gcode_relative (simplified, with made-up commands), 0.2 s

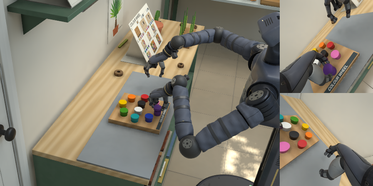R 593 -174 130, 0 0 -100, 97 25 -1, 50, tips 15 14 124, 23 79 125, 6 79 125, -10 40 66, -21 39 60. L 516 43 81, 0 0 -100, -93 36 0, 34, tips 15 -22 124, 25 -70 125, 6 -71 125, -10 -42 57, -22 -41 51. Base. Camera 277 1461 1111, 19 -81 -55, -96 -27 7

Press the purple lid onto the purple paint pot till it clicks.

T2 G91 G1 X-0.4 Y-0.7 Z-5.7 A0.0 B0.0 C0.0 S18.5
T2 M100 (thumb) 0.5 -2.7 -2.0
T2 M100 (index) -0.6 2.1 -1.0
T2 M100 (middle) -0.1 3.4 -2.0
